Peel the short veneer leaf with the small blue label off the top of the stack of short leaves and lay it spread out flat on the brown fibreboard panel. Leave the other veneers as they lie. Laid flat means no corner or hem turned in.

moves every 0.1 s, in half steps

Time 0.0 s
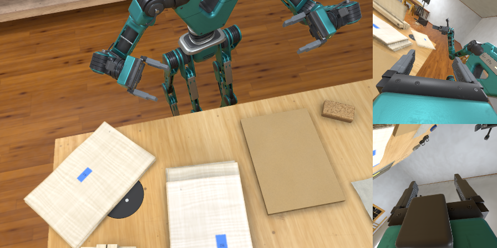C559 R469702411592507461538463584094e413751483 L574701452407509464463468587094e612742528

R500500500500500500460 L500500500500500500460
R494504497499500504460 L500502502502502502460
R487512492498500510460 L498506502505506507460
R477522482495500517460 L493512503508512514460
R468532474494502523460 L489514506511516520460
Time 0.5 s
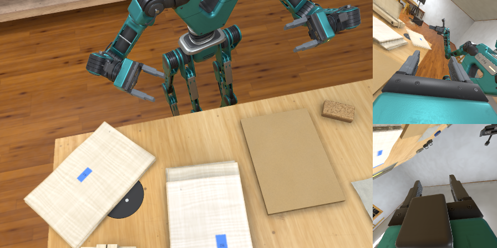C559 R465705408591515461542469585067e411750482 L573703453405503470471462588068e611743527

R462536471493502527460 L485514506512516526462
R458538471493502531460 L481510505511516530500
R457540468493502531460 L477508502511514530500
R457542468493502531460 L475506502509512532500
R457540468491502531464 L474504500509510532500
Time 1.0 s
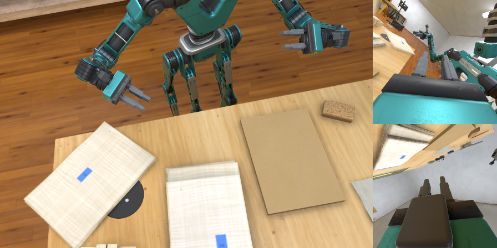C559 R454716400583537457550488586022e404743480 L568705454404478482496448586034e602750526

R457540468490500533500 L474502496511506532500
R457540468492502533500 L473500493513504533500
R455540468493502531500 L473500493515504533500
R455538468493502531500 L473502491517502531500
R455538468493502531500 L474504487517500529500
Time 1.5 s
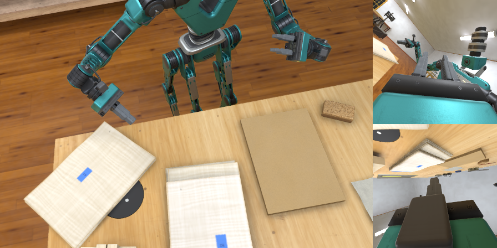C559 R442727391568556453551510586000e399737478 L560705452414452480516439577034e591758529

R455538468493502531500 L476504486520500528500
R455538468493502531500 L476506486522498528500
R455536468491502531500 L474508485524498526500
R453536468491502531500 L474510483526498525500
R453536468492502533500 L475512481527498523500
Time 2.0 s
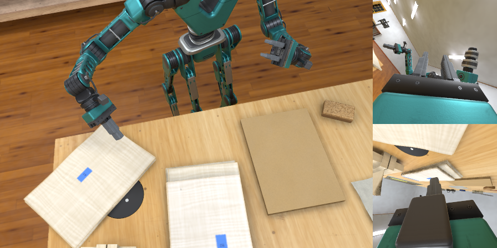C559 R429737382548570447545531583000e396732477 L553707447429438466532429563034e580763534

R453536468492502533500 L473514479527498521500
R455536468491502531500 L471514479529500519500
R453536468491502531500 L471518479531500520500e468510523
R453534468493502531500 L469520480531498518500
R452534470493502531500 L465522480530498515500
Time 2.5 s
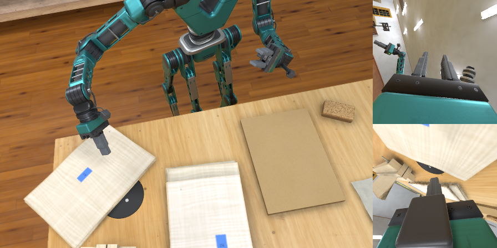C559 R416747373525577441534550580000e394728475 L545712442441439448545421542034e571766540

R452536470491502531500 L461524481532500514500
R453538468491502531500 L457528480532500514500
R453538468493502531500 L450530481532500512500
R453540468493502531500 L444532484535502510500
R455546468491502531500 L433538487535504508500
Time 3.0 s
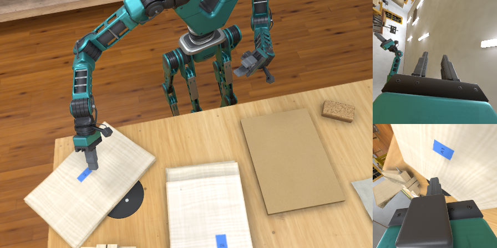C559 R403758364501576435518564575000e393725473 L531720437447452431555418515034e569767545

R458552471491502529500e510510490 L423542487534504504500
R469552478494502521500 L413546489531506499500
R485548491498500510500 L406550494527508495500
R496536499 L405550496524508488500
R500524500 L411552499517508483500
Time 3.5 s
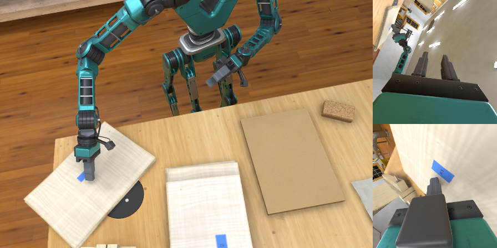C559 R397770360491573433510568573000e395727471 L506733435441473424551414491034e579764537

R502516498 L429548500511508484500
R500514500 L447536501508508487500
R500510500 L470520499506504491500
R500510502500500500500
L498502500
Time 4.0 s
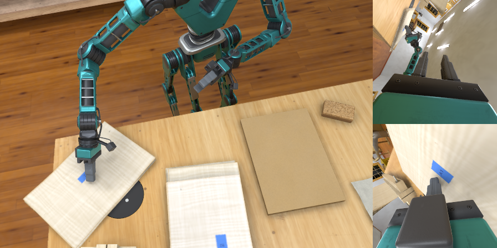C559 R397772360491573432509569572000e396728471 L497739435436482425543411484034e586758524

hold
hold
R500506500 L492506499500502498500
R500500500 L480514499501504494500
R505498509 L466524498502504488500
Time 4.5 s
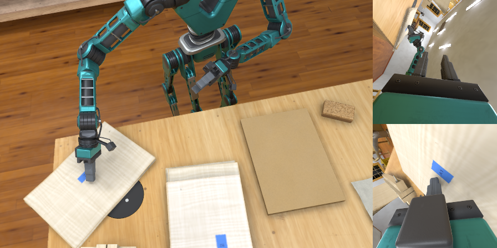C559 R397771360491573432509569572000e396728471 L493742435434485426540410483034e586758523

R514500523 L454536498503504482500
R523502534 L445542499502506478500
R526502539 L443548498500506474500
R527502541 L444550496501506472500
R529502542 L446548497501506472500e481462432
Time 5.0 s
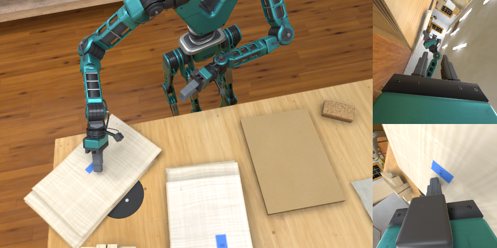C559 R404771370491573432509568572000e394730479 L478754434429501430518403481034e584751508

R527502541 L448548497499504471500e474464437
R527502541 L450546497499502471500e465468445
R527500543 L447544501498502473500e458472450
R527500541 L445542503498500473500e449474455
R529502542 L443538500498498473500
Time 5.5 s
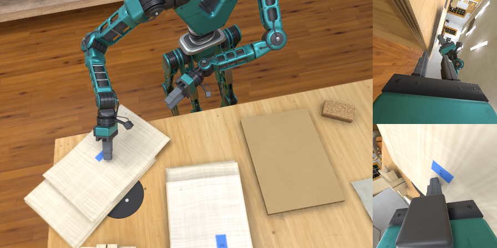C559 R412771381491573432509568572000e395734488 L464766434430518430492402483034e573743493

R527502541 L440532496500496478500
R527502541 L447524489500496486500
R528502539 L461516481501498494500
R526502537 L473510477
R521500530 L481506479
